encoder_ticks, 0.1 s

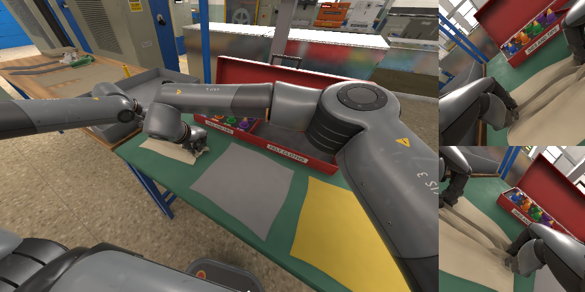R joints 105 8 -81 75 -111 92 -75, 463 200 19, 0 0 -100, 96 -29 0, 0, tips 17 39 122, 24 55 125, 6 55 124, -14 43 56. L joints -36 112 26 119 93 -35 17, 527 374 19, 0 0 -100, -96 29 0, 0, tips 17 -39 123, 24 -53 126, 6 -54 123, -14 -43 57. Torso joints 461. Base. Head 14 46. Camera 128 20 418, 68 17 -72, 25 -97 0
3248,2142,1127,2904,780,3098,1198,0,17,39,122,24,55,125,6,55,124,-14,43,56,1640,3318,2344,3401,3106,1646,2245,0,17,-39,123,24,-53,126,6,-54,123,-14,-43,57,461,0,0,2048,2210,2568

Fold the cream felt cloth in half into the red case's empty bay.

3247,2141,1126,2901,780,3098,1196,47,16,2,125,27,90,127,6,95,127,-14,43,62,1638,3321,2342,3399,3108,1650,2245,46,17,-3,126,28,-91,128,6,-94,127,-14,-41,65,461,0,0,2048,2211,2568
